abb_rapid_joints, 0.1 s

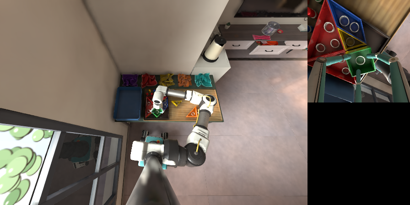R joints 79 27 -93 108 -102 86 76, 384 5 808, -5 0 -100, -99 -11 5, 56, tips 0 -34 199, 31 17 199, -31 16 199. Torso joints 331. Base. Camera 78 1 1830, 36 4 -93, 11 -99 0
MoveAbsJ [79.5,26.8,-93.0,108.1,-101.5,86.0,75.9], vmax, fine, tool0;
g_MoveTo 56.4;
Set_thumb [0.0,-34.2,199.2];
Set_index [30.7,16.6,199.2];
Set_middle [-30.6,16.5,198.9];
Set_torso [330.7];
Set_base [0.0,0.0,0.0];

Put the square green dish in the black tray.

MoveAbsJ [78.3,26.6,-93.8,107.1,-102.8,84.9,75.3], vmax, fine, tool0;
g_MoveTo 111.2;
Set_thumb [0.0,-58.4,200.2];
Set_index [50.7,37.0,199.6];
Set_middle [-51.1,37.4,199.9];
Set_base [0.1,-0.1,0.0];
